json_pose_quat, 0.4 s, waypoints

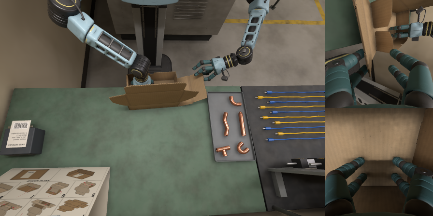R 471 -45 17, 0 0 -100, 6 -100 0, 51, tips 19 -34 131, 19 33 131, -19 33 131, -19 -33 131. L 420 236 86, 12 -84 -53, -9 -54 84, 42, tips 19 28 131, 19 -30 131, -19 -28 131, -19 28 131. Base. Camera 829 -11 795, -31 8 -95, 5 100 6
{"right": {"position": [0.471, -0.045, 0.017], "rotation": [0.001, -1.000, -0.030, 0.000], "gripper": 0.051, "thumb": [0.019, -0.034, 0.131], "index": [0.019, 0.033, 0.131], "middle": [-0.019, 0.033, 0.131], "ring": [-0.019, -0.033, 0.131]}, "left": {"position": [0.420, 0.236, 0.086], "rotation": [0.479, 0.875, -0.010, 0.073], "gripper": 0.042, "thumb": [0.019, 0.028, 0.131], "index": [0.019, -0.030, 0.131], "middle": [-0.019, -0.028, 0.131], "ring": [-0.019, 0.028, 0.131]}, "base": [0.000, 0.000, 0.000]}

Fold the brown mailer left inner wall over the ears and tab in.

{"right": {"position": [0.471, -0.045, 0.008], "rotation": [0.000, -1.000, -0.029, -0.005], "gripper": 0.052, "thumb": [0.019, -0.035, 0.131], "middle": [-0.019, 0.032, 0.132], "ring": [-0.019, -0.034, 0.131]}, "left": {"position": [0.463, 0.157, 0.152], "rotation": [0.541, 0.838, -0.013, 0.072], "gripper": 0.039, "index": [0.019, -0.026, 0.131], "ring": [-0.019, 0.028, 0.132]}}
